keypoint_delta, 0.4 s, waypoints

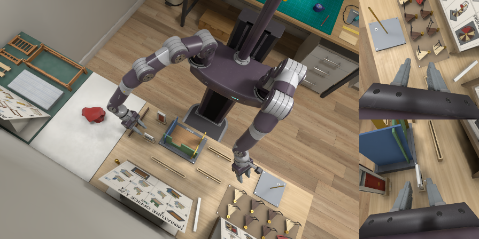R -106 1219 418, 61 72 -34, -49 0 -87, 35. L 426 1114 146, 31 83 -46, -83 1 -55, 39. Base. Camera 1329, 8 92 37, 100 -9 0

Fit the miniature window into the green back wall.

R534539480495500494503500508 L500500500 B500500500
